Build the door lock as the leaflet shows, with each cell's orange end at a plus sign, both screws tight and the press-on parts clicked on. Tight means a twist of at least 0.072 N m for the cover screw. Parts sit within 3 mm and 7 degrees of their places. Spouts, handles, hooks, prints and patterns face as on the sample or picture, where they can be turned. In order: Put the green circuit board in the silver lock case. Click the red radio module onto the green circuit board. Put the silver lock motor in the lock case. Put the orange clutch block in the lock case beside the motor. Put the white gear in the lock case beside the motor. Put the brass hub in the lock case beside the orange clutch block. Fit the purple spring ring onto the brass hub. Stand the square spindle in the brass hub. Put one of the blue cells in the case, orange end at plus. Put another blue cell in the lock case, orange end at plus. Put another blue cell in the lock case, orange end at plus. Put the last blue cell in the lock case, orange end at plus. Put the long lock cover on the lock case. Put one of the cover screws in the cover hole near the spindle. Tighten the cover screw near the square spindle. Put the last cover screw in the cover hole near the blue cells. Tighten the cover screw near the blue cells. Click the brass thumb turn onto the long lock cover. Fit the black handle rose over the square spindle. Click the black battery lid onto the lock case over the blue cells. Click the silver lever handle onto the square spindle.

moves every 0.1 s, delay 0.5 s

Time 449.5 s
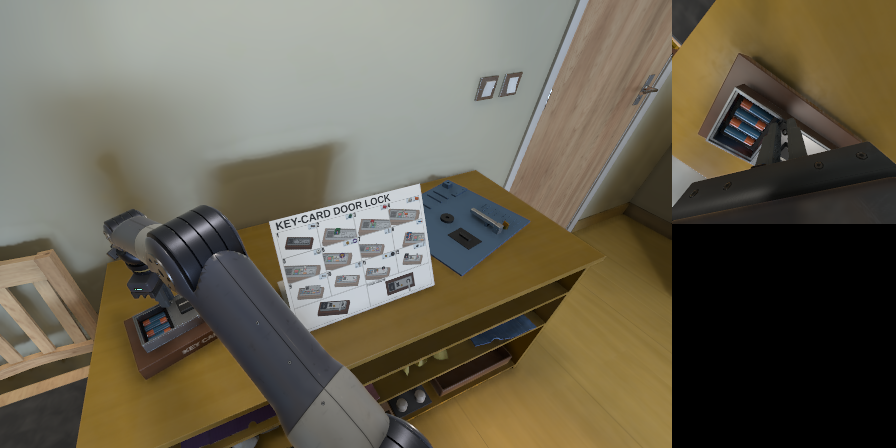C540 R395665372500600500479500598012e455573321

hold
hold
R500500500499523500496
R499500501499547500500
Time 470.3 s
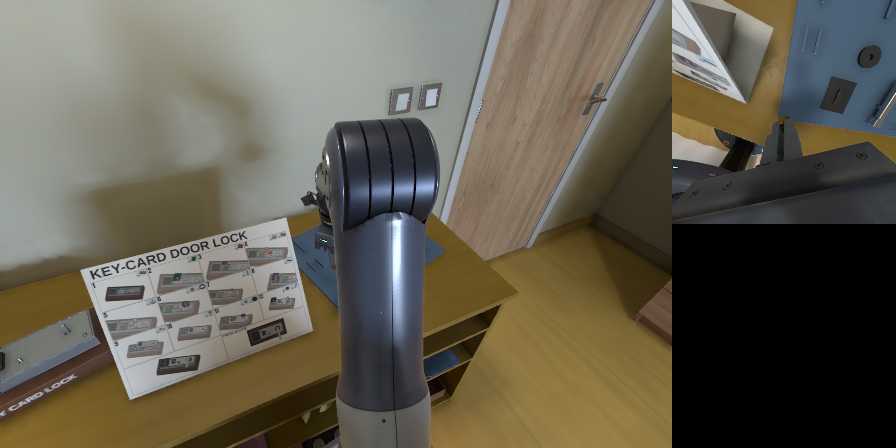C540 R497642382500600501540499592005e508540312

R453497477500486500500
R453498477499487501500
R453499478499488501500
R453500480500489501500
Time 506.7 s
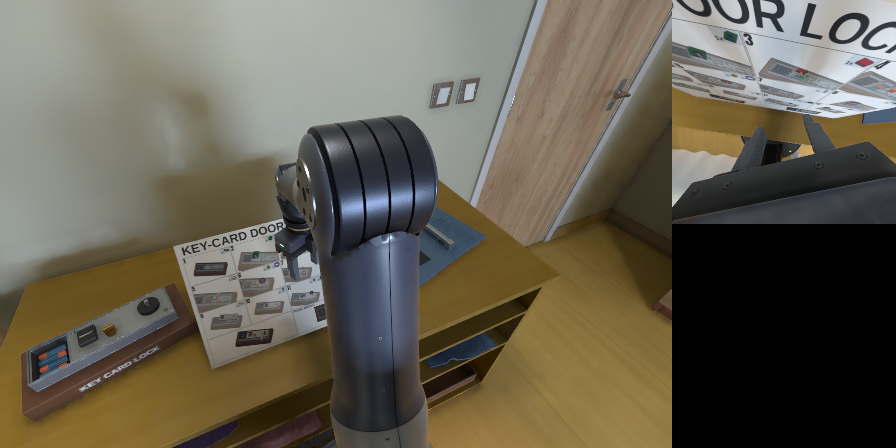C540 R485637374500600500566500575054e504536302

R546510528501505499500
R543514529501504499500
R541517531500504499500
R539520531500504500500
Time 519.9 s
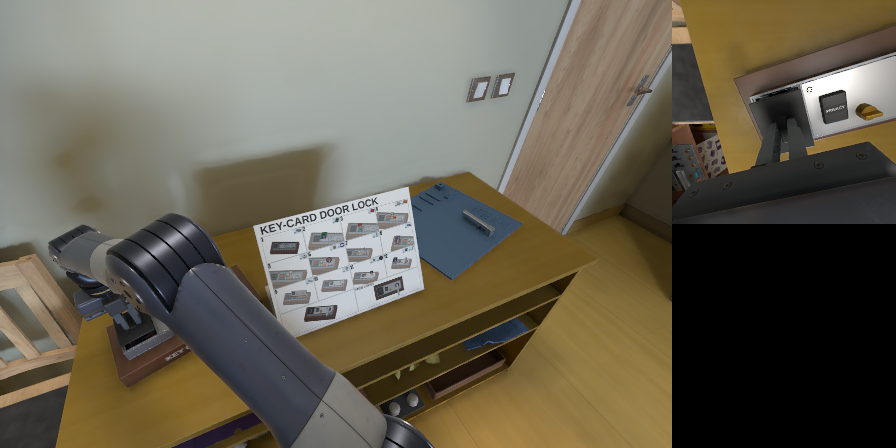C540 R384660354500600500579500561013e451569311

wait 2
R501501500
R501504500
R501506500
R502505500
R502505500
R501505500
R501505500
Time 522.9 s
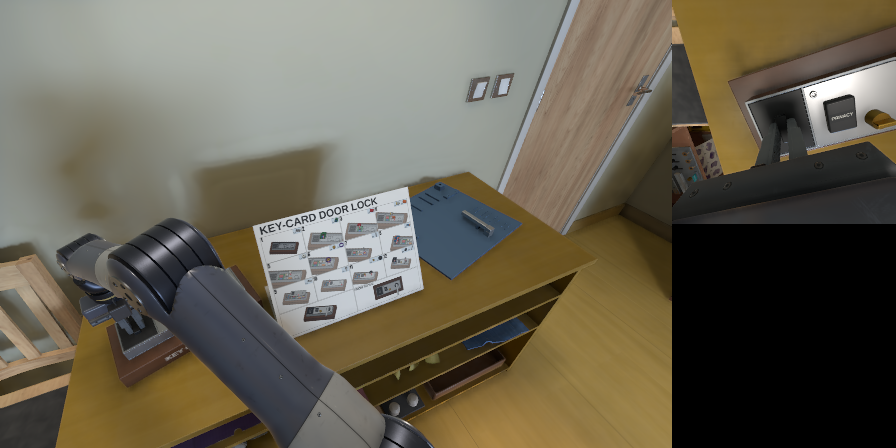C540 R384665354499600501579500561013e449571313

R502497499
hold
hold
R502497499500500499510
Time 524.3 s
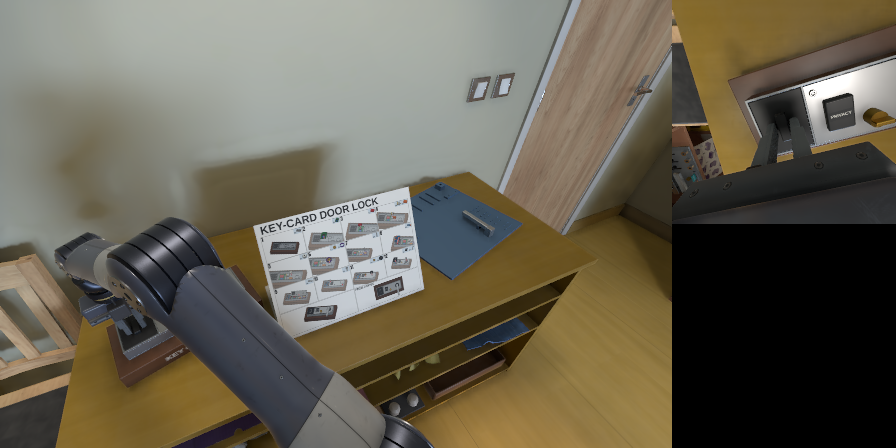C540 R384664354500600500579500561020e450571312

R525471502
R543478503500501500500
R552486504
R554493504
R555497504500501500500
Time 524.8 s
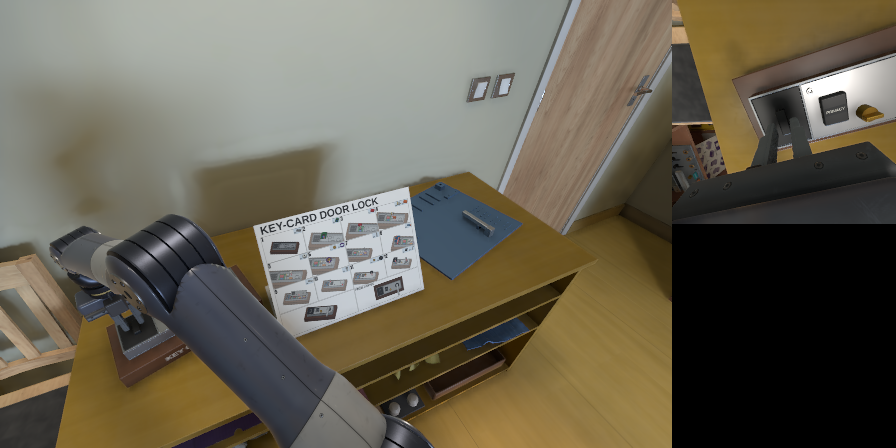C540 R385657354500600501579500561020e453566311

R556497504
R555497504
R554498504500501500500
R555498504
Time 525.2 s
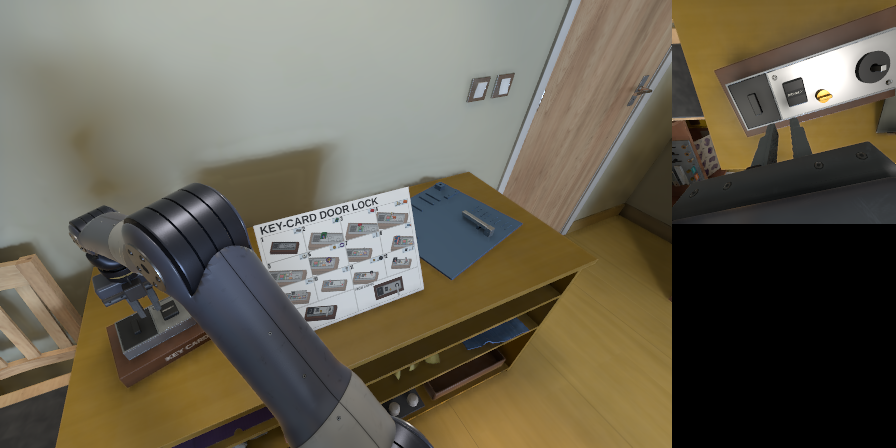C540 R403649355500600501580500560020e466553308

R554498504500501499500
R554498504
R553498504
R547498503500501500500
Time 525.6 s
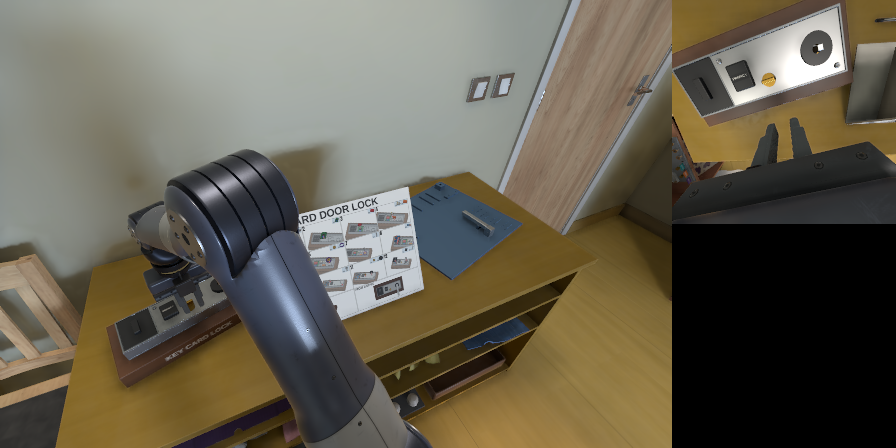C540 R424648356499600501580500560020e477545306

R539498503
R523499502
hold
hold
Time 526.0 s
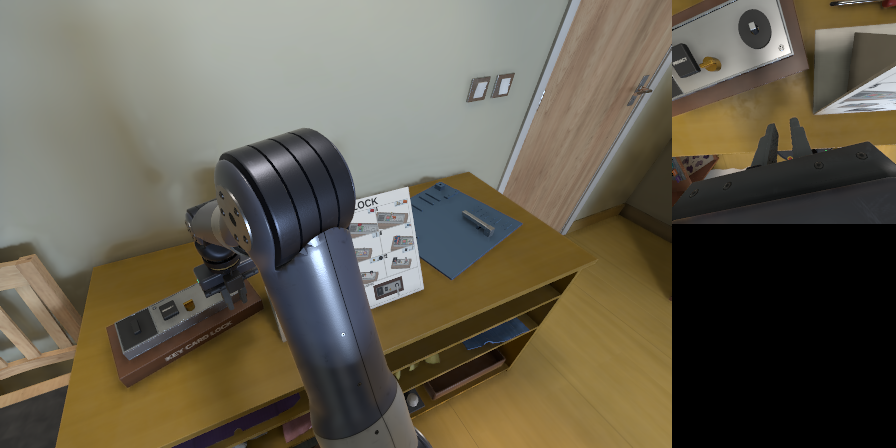C540 R451648358500600501581500559020e492538302

hold
hold
hold
hold
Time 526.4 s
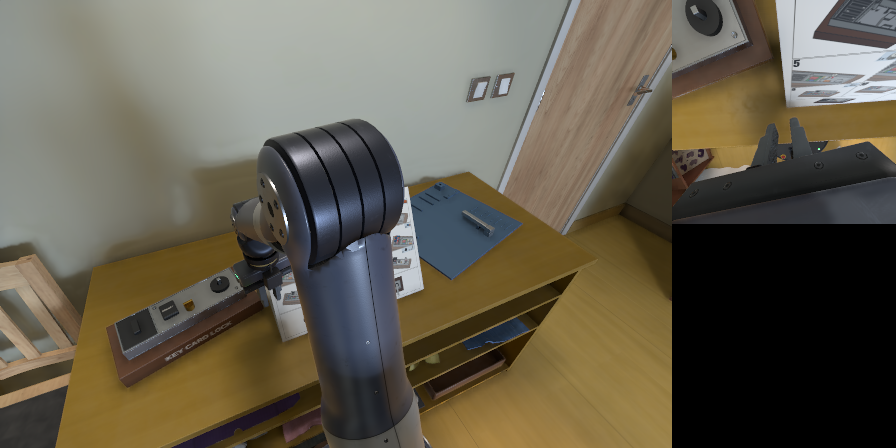C540 R464647359499600501582500558020e497536301

R500500500
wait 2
B500499500
B499493500
B497481500
B494468500
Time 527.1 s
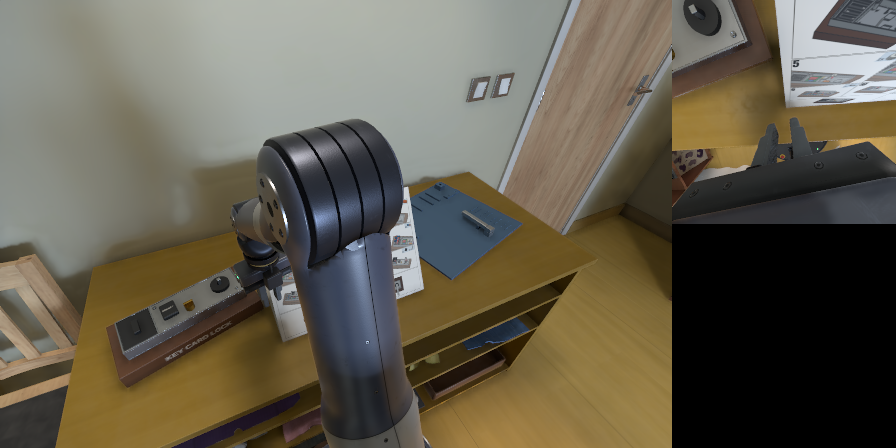C540 R464647359500600501582500558020e497537301

B492456500
B491447500
B490442500
B489440500
B490441500
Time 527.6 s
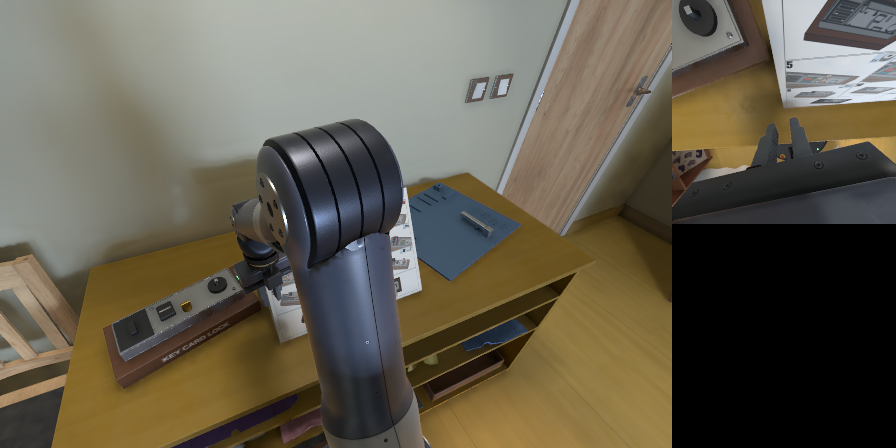C540 R464647359500600501582499558020e498536301

B491445500
B492453500
B493461500
B495473500
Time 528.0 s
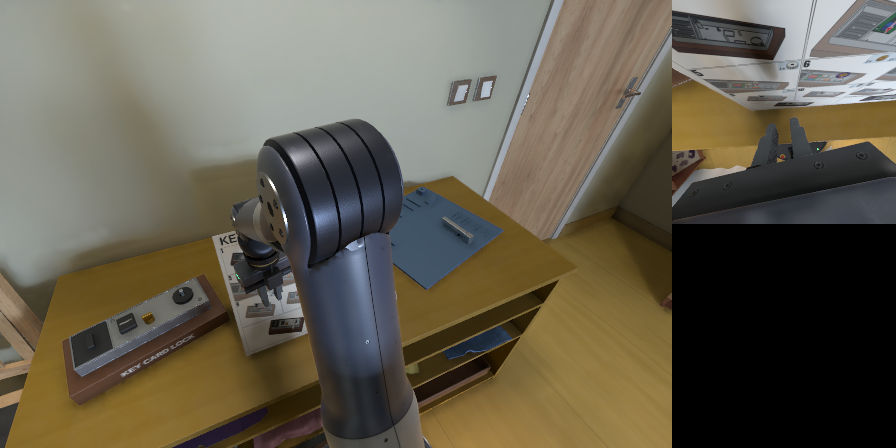C540 R464647359500600501582500558020e500537302

B497486500
hold
hold
hold
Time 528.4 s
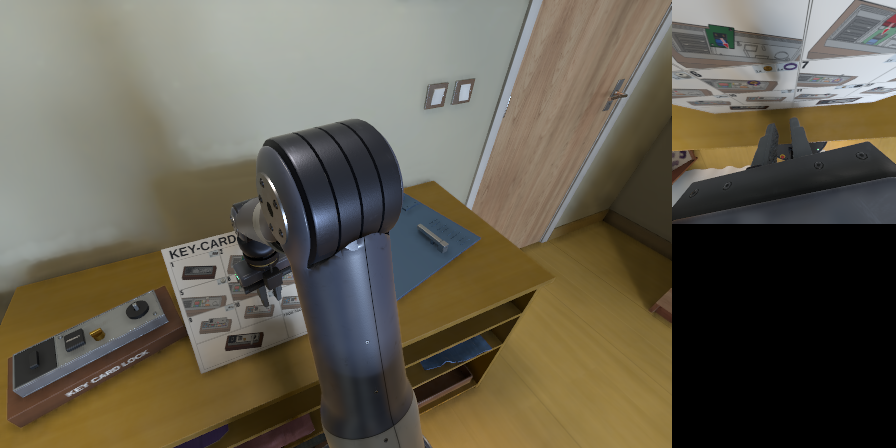C540 R463647359500600501582500558020e498537301

hold
R502500500500500500518
R508500503
R517499507
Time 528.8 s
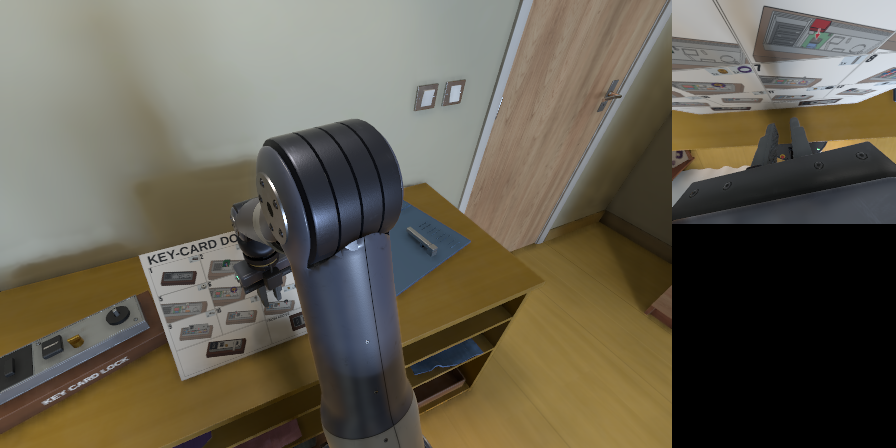C540 R463647359500600501582500558020e497537301

R529499512
R538500516
R544500519500501500500
R547499521
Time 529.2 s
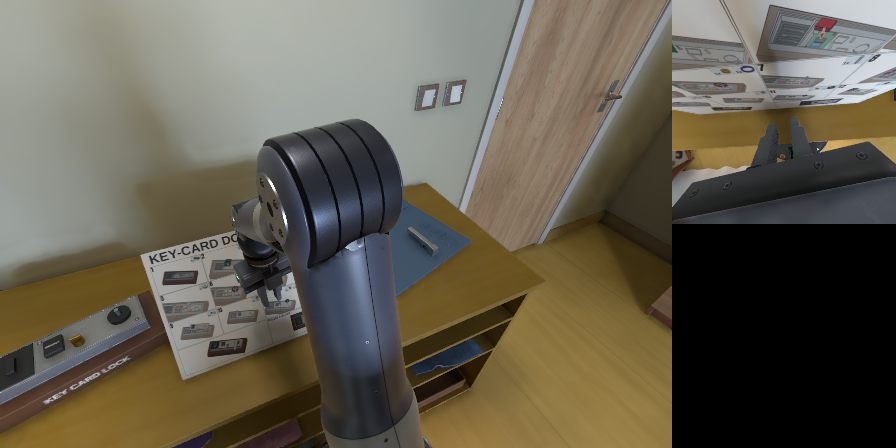C540 R464647359500600501582500558021e497537301

R548500522
R548501522500501500500
R547502523
R547504525
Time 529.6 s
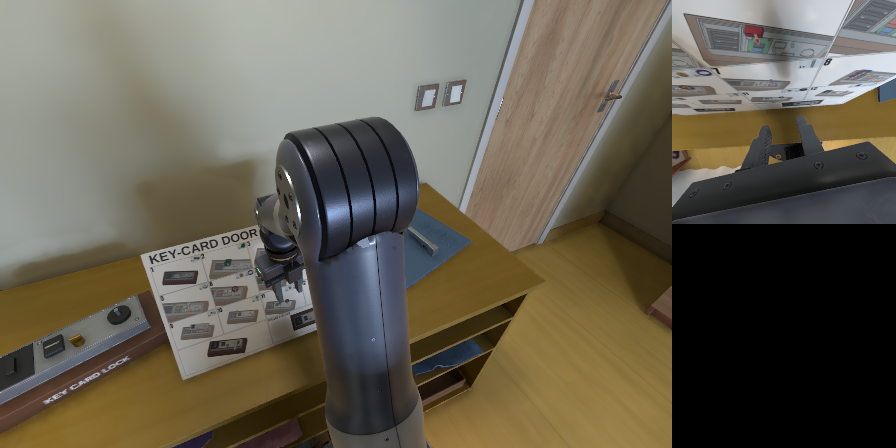C540 R478647365500600501582500558038e503536303

R546505527500501499500
R544506528
R543508529
R542509530
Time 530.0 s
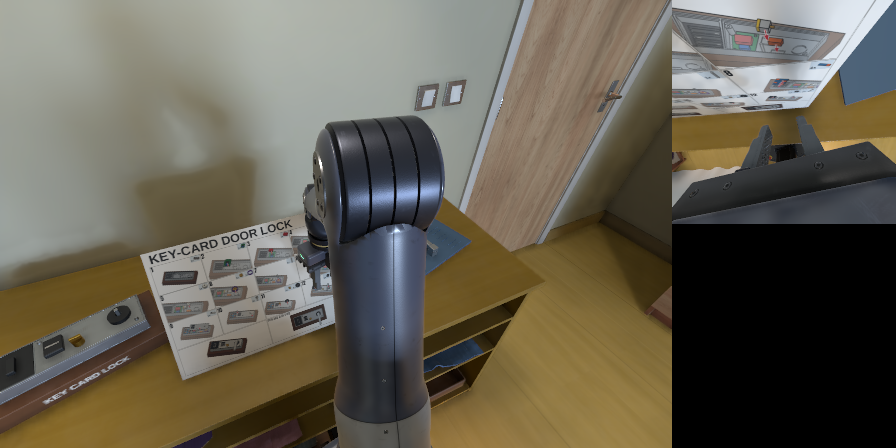C540 R496648373499600500582501557038e508537307

R541510531501501500500
R540510531
R540510531500501499500
R541510531500501499500
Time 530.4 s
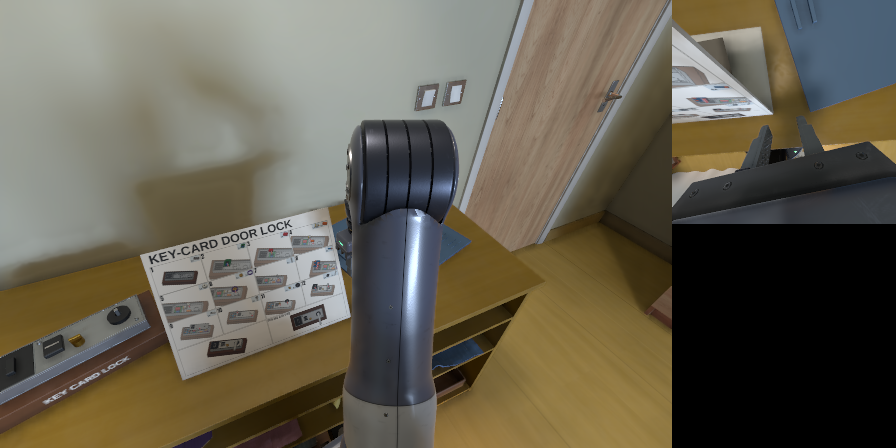C540 R519650386499600500583501556038e517543319

R541510531
R540510531501501500500
R540511531
R540511531
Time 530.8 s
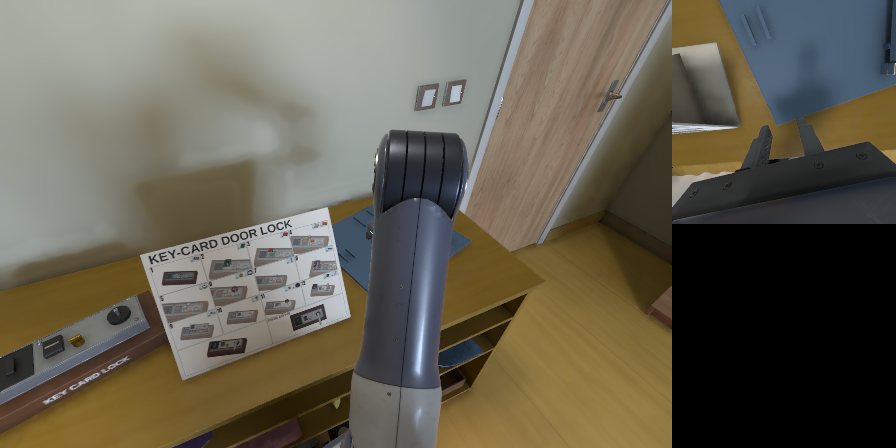C540 R538655400499600500584501555038e525553331

R540512531500501499500
R539515530
R533518525
R524520519
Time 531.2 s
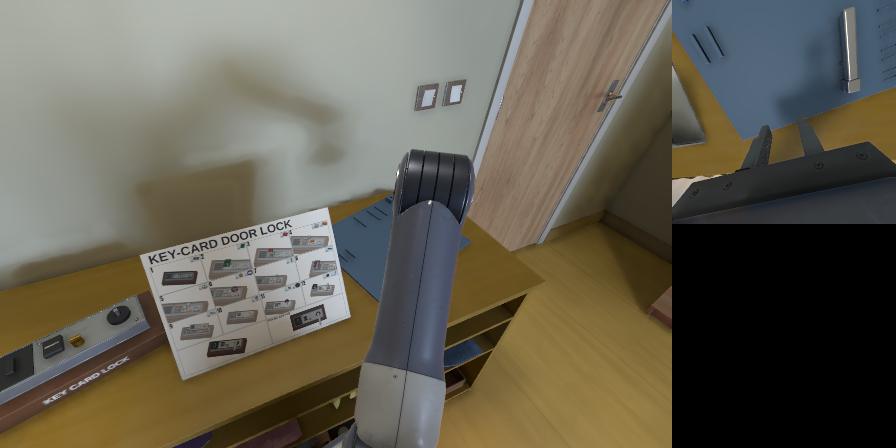C540 R554659412499600500584501554038e532562339

R512518511
R504515503
R500507500
hold
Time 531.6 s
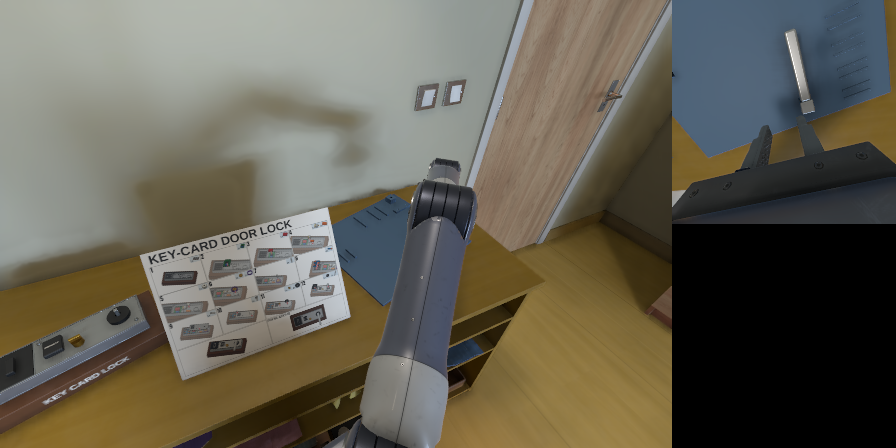C540 R573666426500600499585501553038e544588351

hold
R500499499
hold
hold
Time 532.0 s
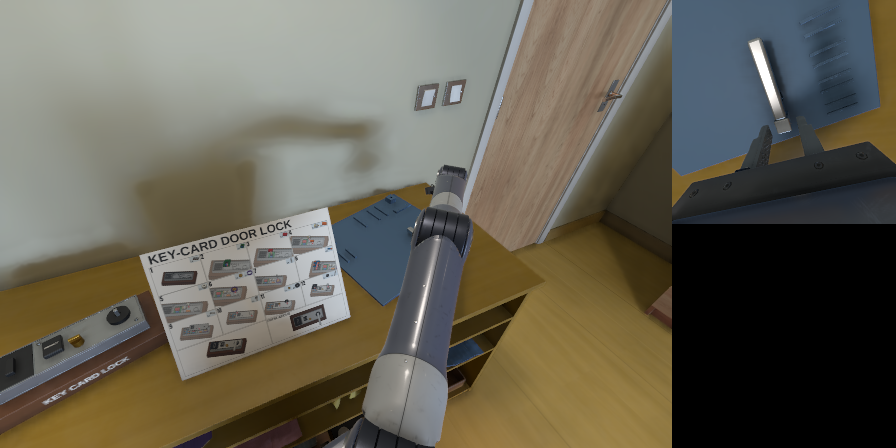C540 R578674430500600499585501553038e546597354

hold
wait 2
R499498498
R498498498
hold
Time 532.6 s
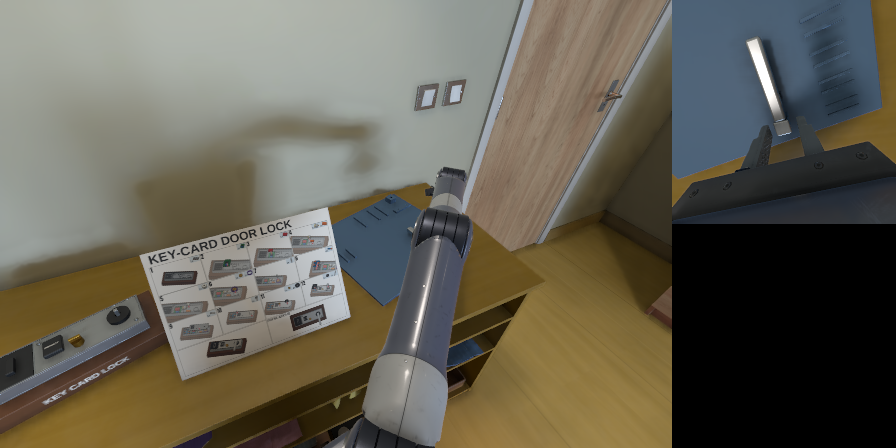C540 R578674430500600500585500553038e546597354

hold
hold
hold
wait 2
R500502498
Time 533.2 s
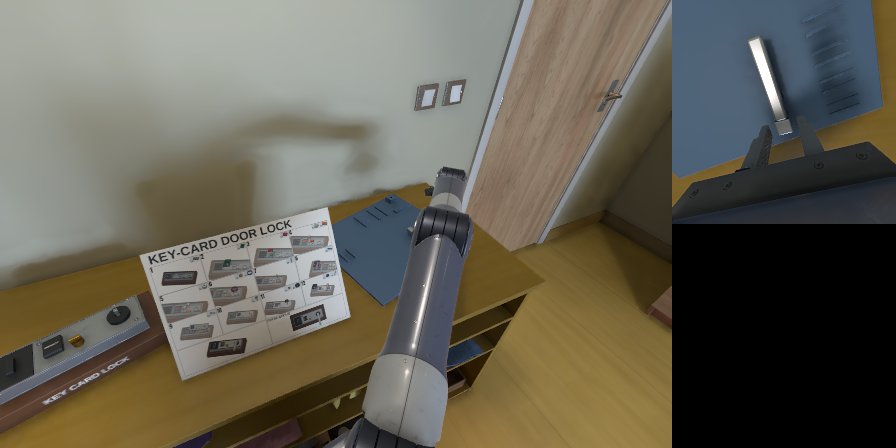C540 R578674430500600500585500553038e546597353

R500505497501501500500
R500506498
R500507499
R500507499
R500506499
R499506499
R499506499
R499503499
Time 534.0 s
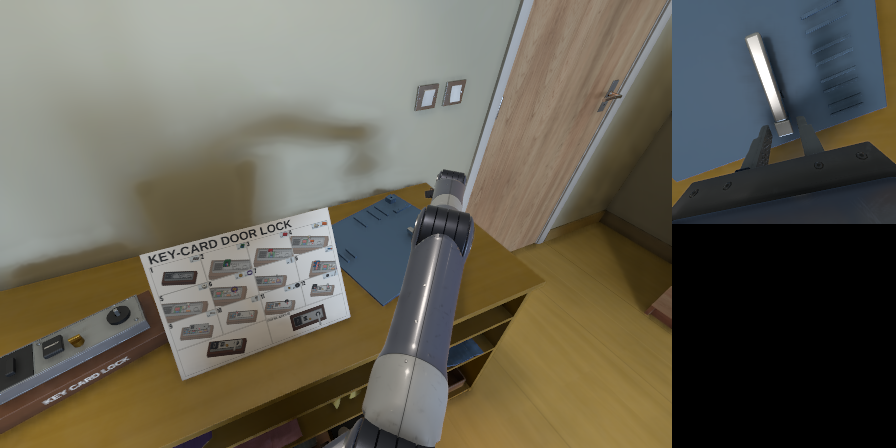C540 R578676429500600501585500552038e546596353

hold
R500499499
hold
R500499499500500500462
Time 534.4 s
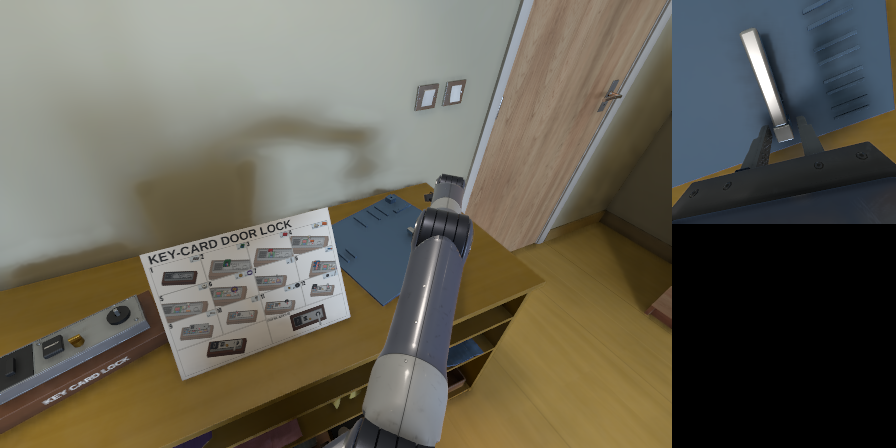C540 R578680429500600501585500552038e546598354

hold
hold
hold
hold
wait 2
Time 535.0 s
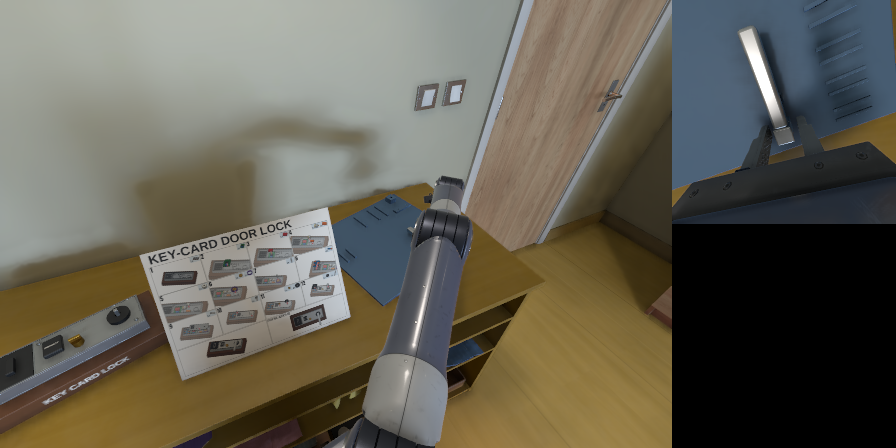C540 R578680429500600500585500552034e546598354

hold
R500493499
R499484499500499500500
R497472497500498500500
R494463493500496500500
R485460483500492500500
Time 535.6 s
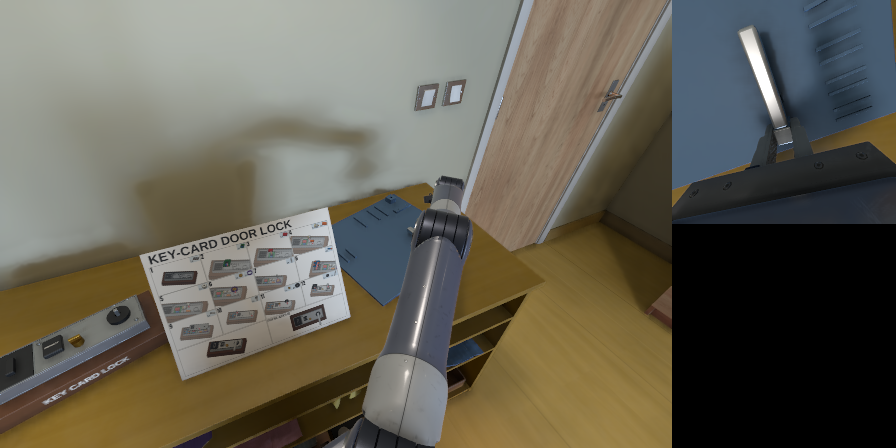C540 R578680429500600500585500552022e546598354

R476461474500488500500
R470464468500486500500
R468468465500485501500
R468471464500484501500
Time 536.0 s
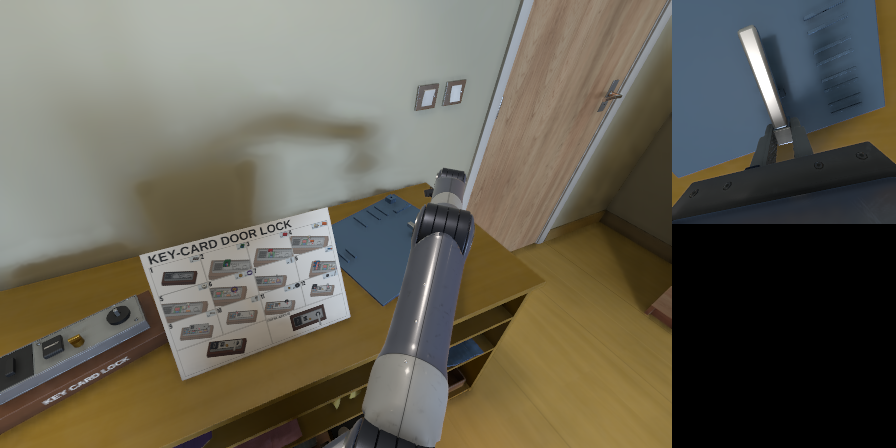C540 R577670428500600500583500555022e545591352

R467471465500484500500
R467472465500483500500
R466472464500482500500
R467472464500482501500
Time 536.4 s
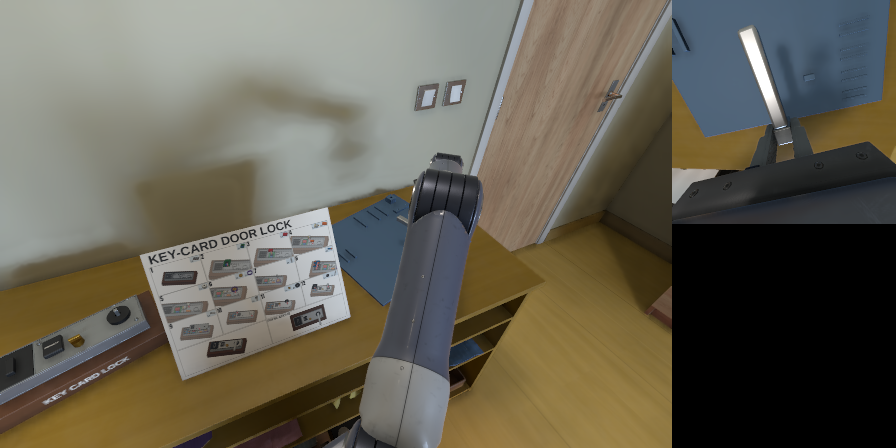C540 R565655415500600500571500571022e537566341

R466473465499481501500
R464475465499480500500
R461477467500480500500
R458481469500479501500
